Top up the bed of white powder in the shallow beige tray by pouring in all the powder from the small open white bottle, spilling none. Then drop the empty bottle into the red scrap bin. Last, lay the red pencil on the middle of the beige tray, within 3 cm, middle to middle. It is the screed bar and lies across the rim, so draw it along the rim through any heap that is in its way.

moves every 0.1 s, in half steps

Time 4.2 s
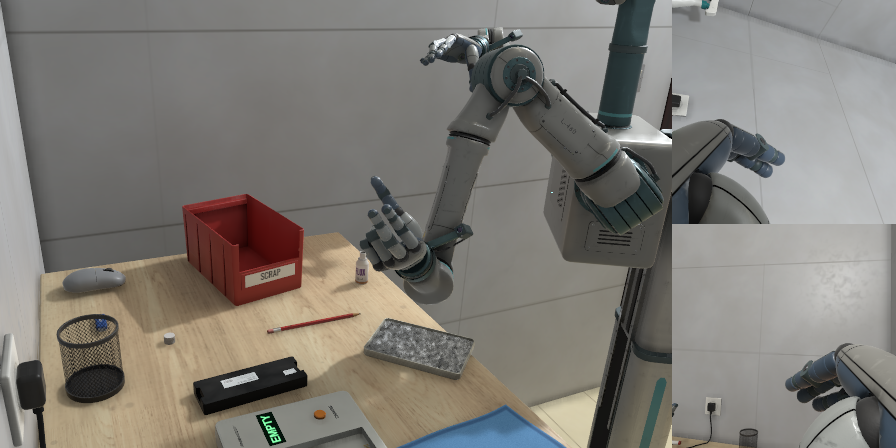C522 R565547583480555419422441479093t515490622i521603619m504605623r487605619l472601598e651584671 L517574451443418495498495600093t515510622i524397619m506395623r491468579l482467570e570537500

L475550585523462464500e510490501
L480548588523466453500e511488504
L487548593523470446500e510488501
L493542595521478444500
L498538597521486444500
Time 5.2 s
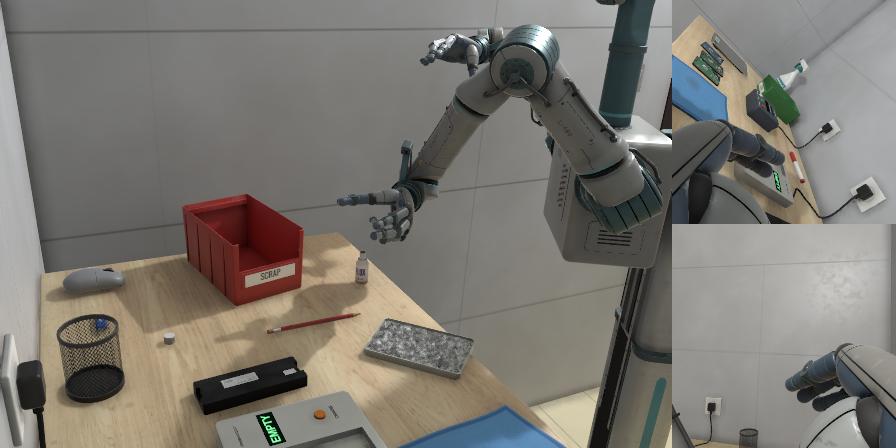C522 R565547583480555419422441479093t515490622i521603619m504605623r487605619l472601598e651584671 L515598500411508454454490588093t515510622i524397619m506395623r491468579l482467570e576531501

L528512584512512453500
L530508578511516455500
L533506571509518461500
L532502562507516467500
L529500552506516470500
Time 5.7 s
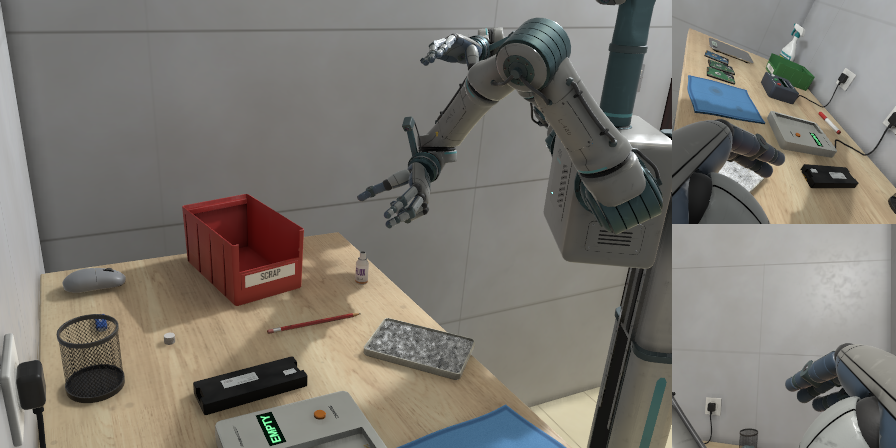C522 R565547583480555419422441479093t515490622i521603619m504605623r487605619l472601598e651584671 L524601521417545469464498593093t515510622i524397619m506395623r491468579l482467570e579529500

L525500545505514474500
L524500536503512478500
L518500527503510484500
L511500517501506490500
L508500509500504494500
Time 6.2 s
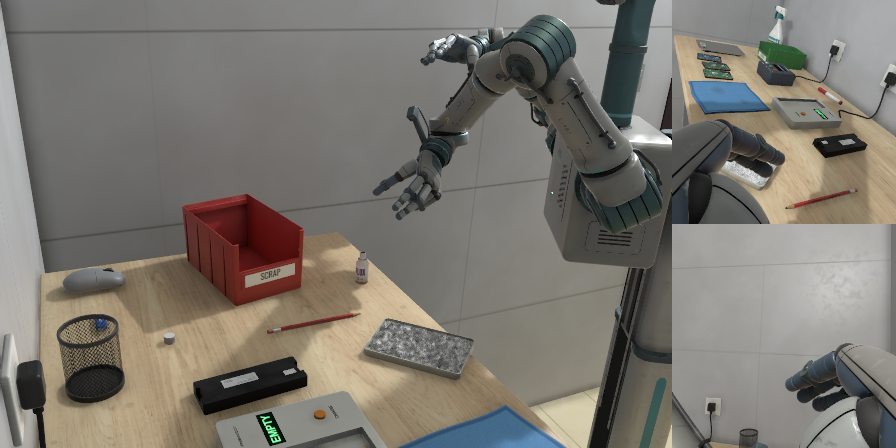C522 R565547583480555419422441479093t515490622i521603619m504605623r487605619l472601598e651584671 L529602531424561479473500596093t515510622i524397619m506395623r491468579l482467570e580528500

hold
hold
L498504499t500499500i500501500m500501500
L494524500t500488500i500510503m500512500
L490548499
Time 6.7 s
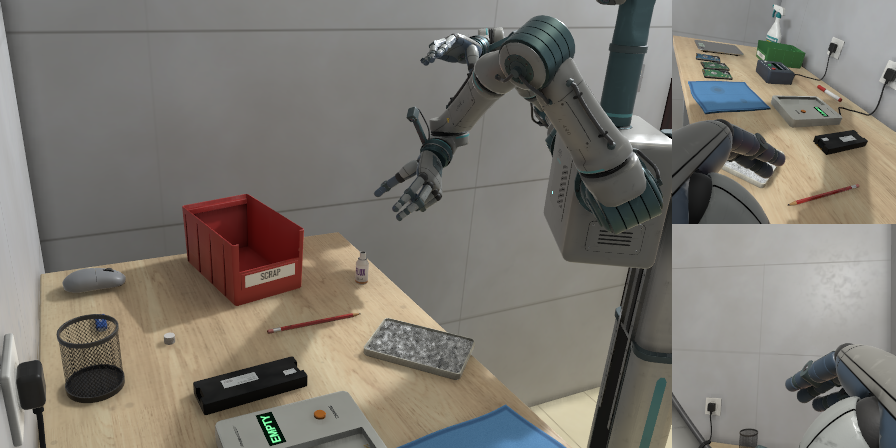C522 R565547583480555419422441479093t515490622i521603619m504605623r487605619l472601598e651584671 L529604531424562480474500597093t515507622i524399620m506398623r491468579l482467570e579529500

L488560498t500489500m500512500
L486562497t500488500i500510502m500511500
L484562497t500489500i500512501m500512500
L485562495t500490500i500511501m500506500
L481560493i500504500m500505500
